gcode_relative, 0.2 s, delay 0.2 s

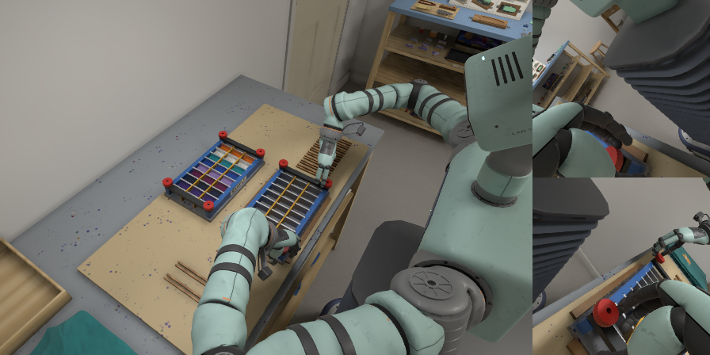R 385 -139 77, 0 0 -100, -18 98 0, 34, tips 13 18 104, 21 69 106, 4 60 104. L 348 154 77, 0 -1 -100, 42 91 -1, 34, tips 13 -17 104, 20 -59 105, 6 -68 106. Base. Camera 196 530 784, 33 -59 -73, -84 -54 5

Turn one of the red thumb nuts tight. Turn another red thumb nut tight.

T1 G91 G1 X-10.1 Y3.7 Z-0.1 A0.0 B0.1 C0.0 S30.8
T1 M100 (index) 0.3 2.4 0.3
T1 M100 (middle) 0.1 1.0 0.9
T2 G91 G1 X6.3 Y-9.8 Z-0.3 A0.0 B0.0 C0.0 S31.2
T2 M100 (middle) -0.6 -2.5 0.1
